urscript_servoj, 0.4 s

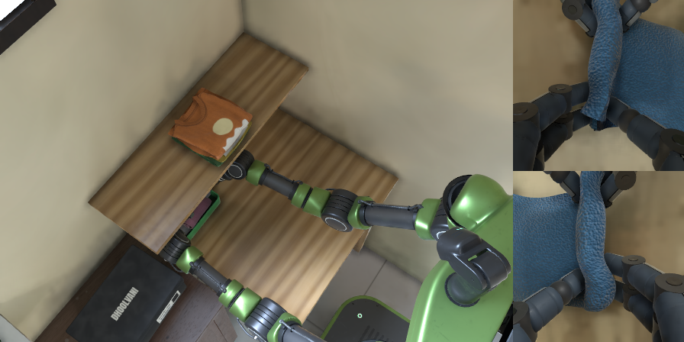R joints -8 42 55 23 -53 -30, 890 -17 963, 85 53 -3, 3 0 100, 9, tips 0 -16 145, 12 10 148, -12 9 147. L joints -3 41 57 27 -56 -35, 890 69 963, 85 -53 -3, -3 0 -100, 5, tips 0 11 146, 12 -12 148, -12 -11 148. Torso joints 548. Base. Camera 190 402 2493, 28 -34 -90, -82 -58 -4
servoj([-0.1364, 0.7392, 0.9526, 0.4098, -0.9328, -0.5283]) # right
rq_move(237) # right
set_thumb([0.000, -0.016, 0.145]) # right
set_index([0.012, 0.010, 0.148]) # right
set_middle([-0.012, 0.009, 0.147]) # right
servoj([-0.0525, 0.7197, 0.9871, 0.4679, -0.9826, -0.6158]) # left
rq_move(245) # left
set_thumb([0.000, 0.011, 0.146]) # left
set_index([0.012, -0.012, 0.148]) # left
set_middle([-0.012, -0.011, 0.148]) # left
set_torso([0.548])
set_base([0.000, 0.000, 0.0000])

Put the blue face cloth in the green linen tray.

servoj([-0.1383, 0.7189, 0.9309, 0.4126, -0.9130, -0.5375]) # right
rq_move(255) # right
set_thumb([0.000, -0.002, 0.140]) # right
set_index([0.012, -0.004, 0.143]) # right
set_middle([-0.012, -0.003, 0.142]) # right
servoj([-0.0527, 0.6997, 0.9617, 0.4767, -0.9584, -0.6314]) # left
rq_move(255) # left
set_thumb([0.000, -0.005, 0.139]) # left
set_index([0.012, 0.002, 0.142]) # left
set_middle([-0.012, 0.003, 0.142]) # left
set_base([0.000, 0.000, -0.0001])
